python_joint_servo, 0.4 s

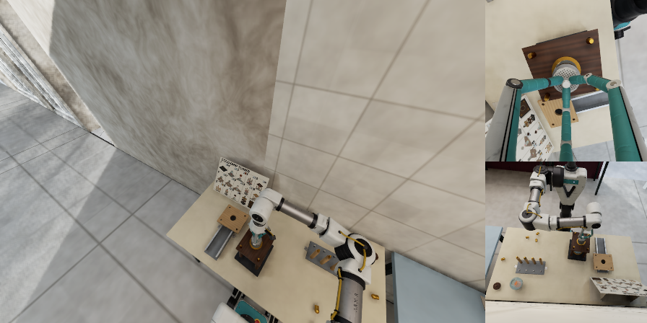R joints 90 7 -82 100 -90 98 141, 362 130 266, 0 0 -100, -67 75 0, 10, tips 0 -12 198, 10 6 199, -9 6 198. Torso joints 403. Base. Camera 60 38 1148, 60 35 -71, 50 -87 0
arm.servo_j([1.567, 0.122, -1.426, 1.744, -1.567, 1.718, 2.464])
arm.gripper.move(0.010)
arm.move_thumb(0.000, -0.012, 0.198)
arm.move_index(0.010, 0.006, 0.199)
arm.move_middle(-0.009, 0.006, 0.198)
torso.move(0.403)
base.move(0.000, 0.000, 0.000)

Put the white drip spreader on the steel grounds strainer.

arm.servo_j([1.553, 0.122, -1.441, 1.748, -1.584, 1.707, 2.466])
arm.gripper.move(0.000)
arm.move_thumb(0.000, -0.002, 0.195)
arm.move_index(-0.003, -0.001, 0.193)
arm.move_middle(0.003, -0.002, 0.193)
